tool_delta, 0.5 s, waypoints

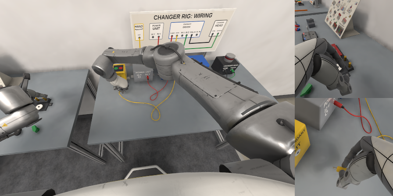R -178 580 499, -33 94 12, 94 33 4, 0, tips 18 40 122, 19 62 123, 7 49 67, -11 46 60. L -550 472 370, 4 82 57, 100 0 -8, 10, tips 17 -32 122, 18 -70 123, 7 -47 80, -11 -43 71. Base. Head -7 53. Camera 627, 0 80 60, 100 0 0

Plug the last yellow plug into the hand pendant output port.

R462511516470510485501t505524488i504478486m500500501r500501500 L500500500500500500499t500500500i500500500m500500499r500500500 B500500500
